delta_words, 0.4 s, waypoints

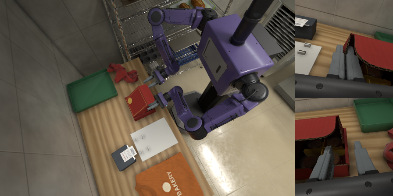R -74 952 500, -87 30 -40, -44 -8 89, 39. L -62 954 329, -89 9 -45, -46 -5 89, 7. Base. Camera 1083, -7 92 38, 100 7 0

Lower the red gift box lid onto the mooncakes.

R left 39 down 5 away 43 tipaway 21 ccw 14 tipright 18 open 19 L right 0 tipaway 0 open 1 B500500500
